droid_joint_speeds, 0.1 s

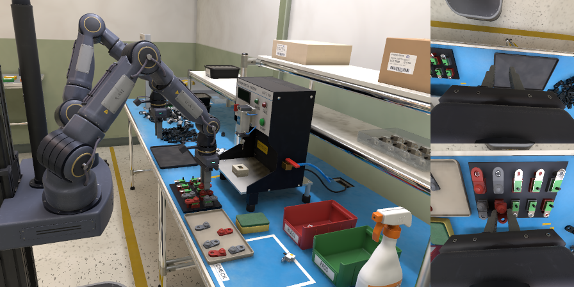R joints -41 57 -35 91 14 45 2, 496 -60 66, 0 0 -100, -10 100 0, 21. L joints 15 16 12 115 -30 52 16, 389 271 153, 0 0 -100, -2 100 0, 30. Torso joints 499. Base. Camera 140 -1120 622, 32 88 -34, 94 -33 5

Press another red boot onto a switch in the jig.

[-0.36, 0.36, 0.06, -0.46, 0.12, 0.23, 0.67, 1.00, 0.00, 0.00, 0.00, 0.00, 0.00, 0.00, 0.00, 0.72, 0.000, 0.000, 0.000, 0.00]
